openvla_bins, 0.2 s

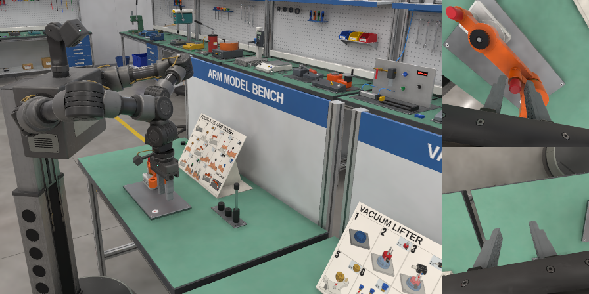R -181 152 1439, 1 93 36, -58 -28 76, 44. L -265 58 1898, 0 93 36, 90 16 -41, 30. Base. Camera 907, 0 -93 -36

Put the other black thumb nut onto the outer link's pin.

128 128 128 128 128 128 102 128 119 124 128 128 128 69 128 128 128
